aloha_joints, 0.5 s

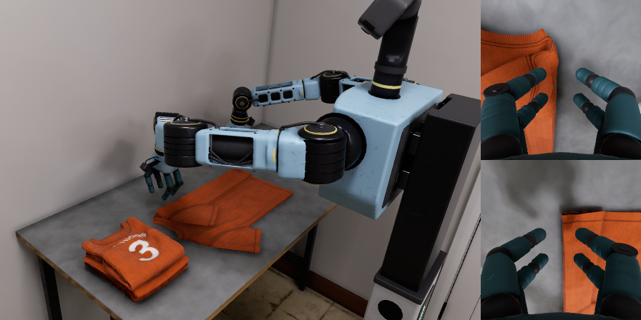R joints 81 29 -97 65 -96 72 37, 595 -193 78, 9 0 -100, -100 -1 -9, 34, tips 18 -25 131, 19 25 131, -19 25 131, -19 -25 131. L joints 83 25 -100 66 -94 72 47, 590 157 82, 9 1 -100, 99 8 9, 34, tips 19 25 131, 19 -25 131, -19 -25 131, -19 25 131. Torso joints 729. Base. Camera -219 893 747, 52 -72 -45, -79 -61 8
[1.449, 0.439, -1.752, 1.145, -1.643, 1.251, 0.812, 0.30, 0.019, 0.025, 0.131, 0.019, -0.025, 0.131, -0.019, -0.025, 0.131, -0.019, 0.025, 0.131, 1.411, 0.510, -1.695, 1.135, -1.674, 1.259, 0.647, 0.30, 0.018, -0.025, 0.131, 0.019, 0.025, 0.131, -0.019, 0.025, 0.131, -0.019, -0.025, 0.131, 0.729, 0.000, 0.000, 0.000]

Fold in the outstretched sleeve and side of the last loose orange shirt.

[1.475, 0.497, -1.756, 1.311, -1.645, 1.296, 0.971, 0.30, 0.019, 0.025, 0.131, 0.019, -0.025, 0.131, -0.019, -0.025, 0.131, -0.019, 0.025, 0.131, 1.425, 0.588, -1.699, 1.284, -1.676, 1.284, 0.713, 0.30, 0.018, -0.025, 0.131, 0.019, 0.025, 0.131, -0.019, 0.025, 0.131, -0.019, -0.025, 0.131, 0.729, 0.000, 0.000, 0.000]
